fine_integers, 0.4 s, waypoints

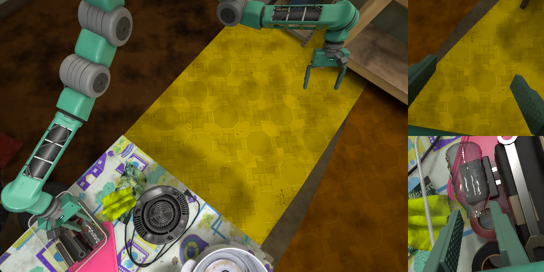R 487 -579 52, 50 25 -83, 35 -93 -7, 35. L 353 435 232, 54 -4 -84, -50 -82 -28, 104. Base. Camera 569 -246 902, -26 22 -94, 39 92 10
48710,-57897,5221,-28092,-4826,-8393,3532,35300,43509,23208,-27532,8925,-8314,10400,0,0,0

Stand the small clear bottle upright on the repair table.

48626,-57761,4150,-28092,-4826,-8393,3094,35307,43487,23196,-27533,8923,-8314,10400,10,-2,4
